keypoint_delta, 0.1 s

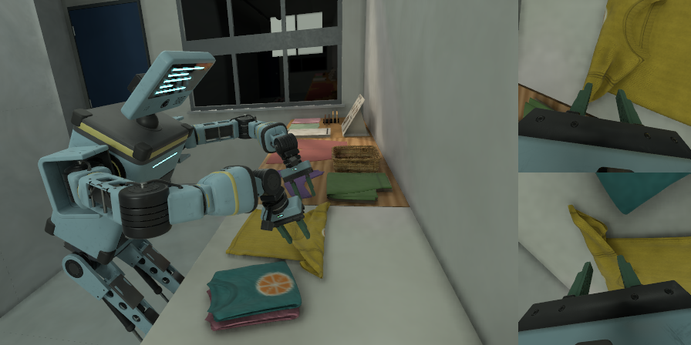R 77 475 825, 42 89 17, -89 37 25, 45. L 142 475 1120, 30 89 -34, -92 37 15, 44. Base. Camera 556, -2 31 95, 100 7 0

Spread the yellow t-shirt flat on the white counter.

R492511523513492477509503477 L487510485517505519521493517 B500500500
